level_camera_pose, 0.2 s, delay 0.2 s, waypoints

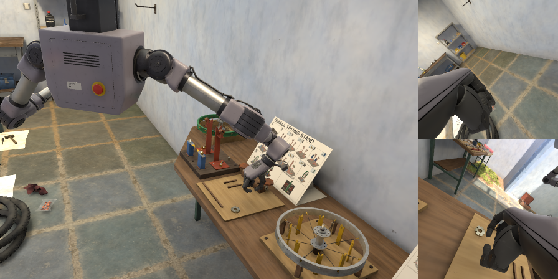R 231 775 1149, -1 100 1, -96 -1 -28, 7, tips 16 31 108, 22 61 109, 5 44 74, -11 40 66, -27 38 59. L -688 588 1617, 0 100 0, 17 0 -99, 0, tips 21 -44 81, 20 -47 125, 5 -44 74, -11 -40 66, -27 -38 60. Base. Camera 871, 3 42 90, 100 -6 0
R558694537499600501404499472007t500500500i500500500m500500500r500500500l500500500 L328647654500600500517500401000t500500500i500500500m500500500r500500500l500500500 B500500500

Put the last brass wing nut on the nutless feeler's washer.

R558694537499600500404500472007t499500500i500501500m500500501r500500501l500500501 L328647654500600500516500401000i500499500l500501500 B510504500
